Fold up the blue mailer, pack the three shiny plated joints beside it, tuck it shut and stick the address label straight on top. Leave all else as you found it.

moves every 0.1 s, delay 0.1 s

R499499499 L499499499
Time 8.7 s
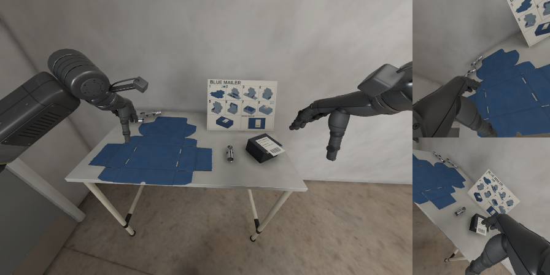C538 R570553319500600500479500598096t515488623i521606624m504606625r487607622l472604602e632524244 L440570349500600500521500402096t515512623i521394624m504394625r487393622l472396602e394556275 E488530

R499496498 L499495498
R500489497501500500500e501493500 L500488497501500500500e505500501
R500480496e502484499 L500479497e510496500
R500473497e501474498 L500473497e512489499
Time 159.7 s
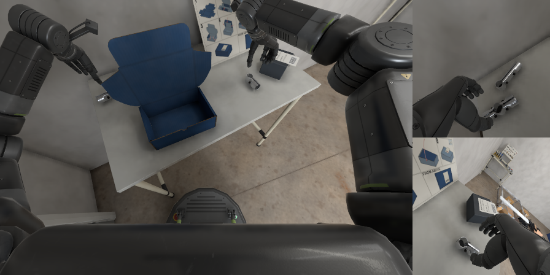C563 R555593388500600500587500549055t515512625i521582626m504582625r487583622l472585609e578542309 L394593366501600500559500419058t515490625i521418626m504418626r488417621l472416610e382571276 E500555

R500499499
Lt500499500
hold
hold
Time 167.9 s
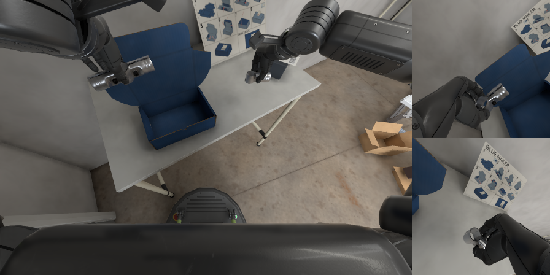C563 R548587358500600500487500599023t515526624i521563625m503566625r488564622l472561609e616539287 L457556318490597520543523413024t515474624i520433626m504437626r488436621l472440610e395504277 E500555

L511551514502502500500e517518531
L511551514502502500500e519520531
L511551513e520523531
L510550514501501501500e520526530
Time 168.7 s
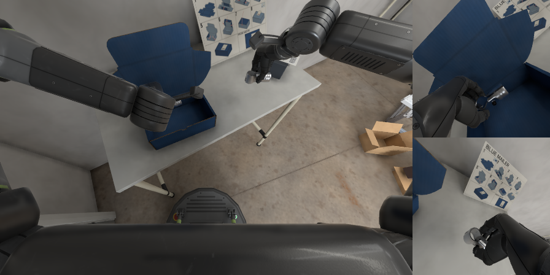C563 R548587358500600500487500599023t515526624i521563625m503566625r487564622l472561609e616539286 L464600329489597523541525412024t515474624i522434626m504437626r488436621l472440610e409525299 E500555

L497539506
L498524502
L500512499
L500510498
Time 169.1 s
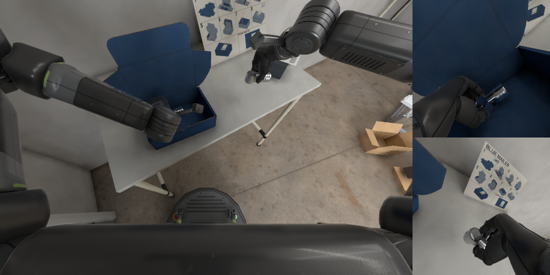C563 R548587358500600500487500599023t515526624i521563625m503566625r487564622l472561609e616539286 L463613331489597523541526412024t515474624i522434626m504437626r488436621l472440610e411534303 E500555

L499507499
hold
L499500499
hold
hold
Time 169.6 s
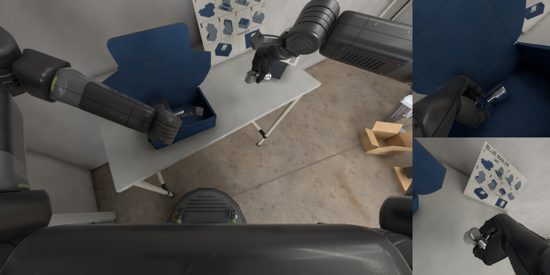C563 R548587358500600500487500599023t515526624i521563625m503566625r487564622l472561609e616539287 L463615331489597523541526412024t514474624i522434626m504437626r488435621l472440610e411536303 E500555

hold
R499499499
R498499499
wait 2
Lt503471489
hold
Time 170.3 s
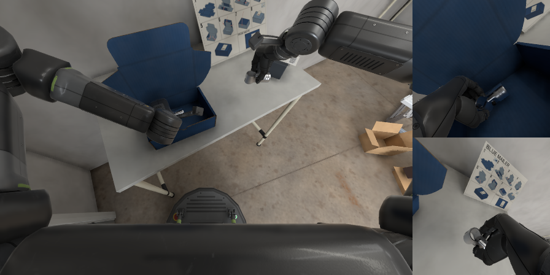C563 R548588358500600500487500599023t515526624i521563625m503566625r487564622l472561609e616539287 L463615331489597523541526412024t514474624i522434626m504437626r488435621l472440610e411535303 E500555

Lt502482495i499512496m500505498r500502499
Lt500497500i500502500m500501500r500501500
Lt500501500i500499500m500499500r500499500l500499500
Lt499501500i500499500m500498500r500498500l500498500
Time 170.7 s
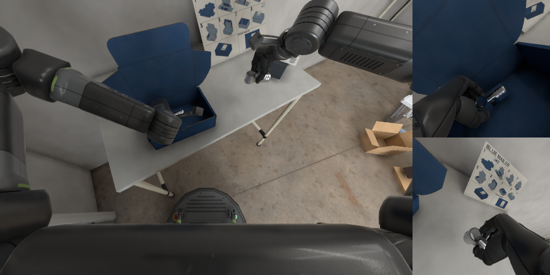C563 R548588358500600500487500599023t515526624i521563625m503566625r487564622l472561609e616539287 L463615331489597523541526412027t515476624i522432626m504436626r487434621l472440610e411535303 E500555

L500500499t500501500i500499500l500498500
hold
Lt500503500i500498500m500497500r500497500l500497500
Li500498499r500498500l500497500
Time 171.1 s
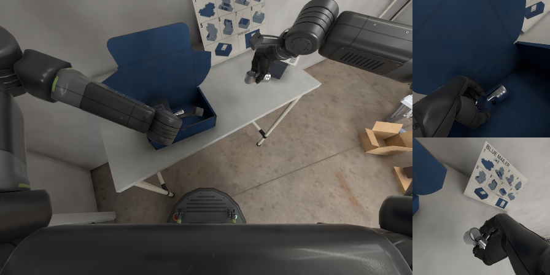C563 R548588358500600500487500599023t515526624i521563625m503566625r487564622l472561609e616539287 L463615331489597523541526412032t514478624i522430626m504433626r487432621l472437610e411536303 E500555

Lm500498500
Rt498529489i499486495m502488495 Lt500499500i499501500m500498500l500495500
Lt501500500i499499500m500497499r500497500l501491500
Lt501500500
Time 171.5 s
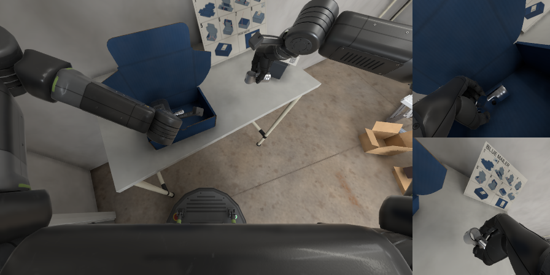C563 R548588358500600500487500599023t514526624i521562625m504566625r487564622l472561609e616539287 L463615331489597523541526412034t514478624i522429626m504430626r487431621l472431610e411536303 E500555

Lt501502500i500497500m500496500r500495500l500493499
Lt500502500
hold
Ll500499500
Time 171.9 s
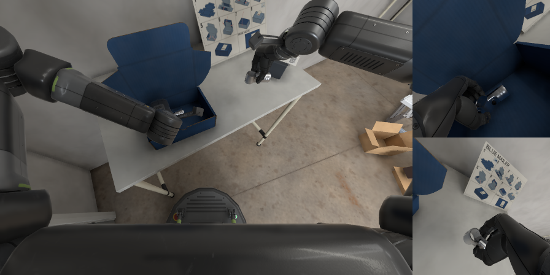C563 R548588358500600500487500599023t514526624i520562625m505566625r487564622l472561609e616539287 L463615331489597523541526412039t515480624i521427626m504427626r487426621l472424609e411536303 E500555

L499492499
L499474498
L498457495e489471488
Rt500530489i500487496m500488495e500498500 L497451489e488468485
L495454481e487472484
